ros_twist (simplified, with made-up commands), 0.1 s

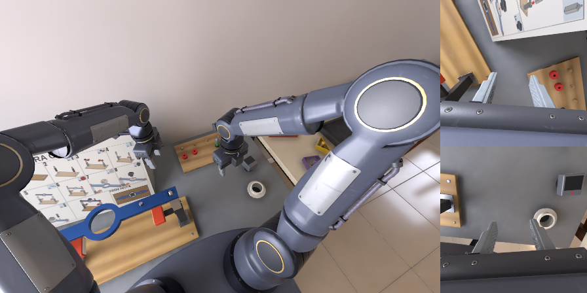R 342 -202 203, 0 0 -100, 22 -98 0, 52. L 495 37 199, -1 0 -100, 89 -45 -1, 52. Base. Camera 42 -31 759, 57 -25 -78, -41 -91 0

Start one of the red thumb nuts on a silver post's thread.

right_twist: {linear: {x: 0.000, y: 0.000, z: 0.000}, angular: {x: 0.00, y: 0.00, z: 0.00}}
right_gripper: {position: 0.052}
left_twist: {linear: {x: 0.136, y: -0.166, z: -0.170}, angular: {x: 0.00, y: 0.00, z: -0.45}}
left_gripper: {position: 0.052}
cmd_vel: {linear: {x: 0.000, y: 0.000}, angular: {z: 0.00}}
